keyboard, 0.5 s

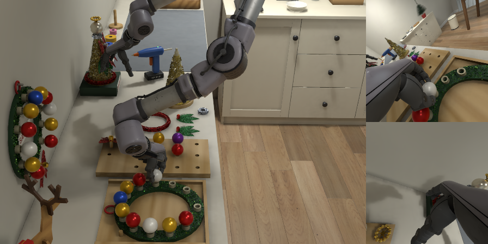R -239 771 1680, 0 100 0, -92 0 39, 96, tips 15 -12 123, 26 105 124, 5 106 125, -16 106 122, -40 102 103. L -71 873 1176, 1 100 5, -39 5 -92, 33, tips 15 -24 124, 23 -71 126, 5 -71 125, -12 -43 56, -28 -40 51. Base. Camera 935, 1 51 86, 100 -1 0

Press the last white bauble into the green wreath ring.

L> r3 z2 thumb -3 25 7 index 1 -14 3 middle 0 -13 4
